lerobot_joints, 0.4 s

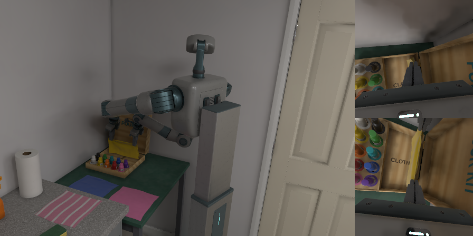R joints 24 -6 -30 91 -10 -100 3, 635 -47 142, 34 -13 -93, 37 -89 26, 2. L joints 71 7 -100 49 -108 49 -104, 814 27 144, 35 -13 -93, 37 -89 27, 2. Torso joints 940. Base. Camera -933 1221 1073, 64 -69 -34, -72 -69 6
{"right_j1.pos": 23.9, "right_j2.pos": -5.6, "right_j3.pos": -29.6, "right_j4.pos": 90.7, "right_j5.pos": -9.9, "right_j6.pos": -100.2, "right_j7.pos": 2.5, "right_grip.pos": 2, "left_j1.pos": 71.5, "left_j2.pos": 7.0, "left_j3.pos": -100.2, "left_j4.pos": 49.3, "left_j5.pos": -108.3, "left_j6.pos": 49.0, "left_j7.pos": -104.0, "left_grip.pos": 2, "t1.pos": 939.9, "forward.pos": 0.0, "left.pos": 0.0, "turn_left.pos": 0.0}

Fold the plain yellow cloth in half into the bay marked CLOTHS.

{"right_j1.pos": 24.5, "right_j2.pos": -4.2, "right_j3.pos": -29.0, "right_j4.pos": 88.0, "right_j5.pos": -10.0, "right_j6.pos": -98.4, "right_j7.pos": 2.2, "right_grip.pos": 2, "left_j1.pos": 69.2, "left_j2.pos": 1.7, "left_j3.pos": -98.0, "left_j4.pos": 38.6, "left_j5.pos": -104.5, "left_j6.pos": 46.7, "left_j7.pos": -111.4, "left_grip.pos": 3, "t1.pos": 940.0, "forward.pos": 0.0, "left.pos": 0.0, "turn_left.pos": 0.0}
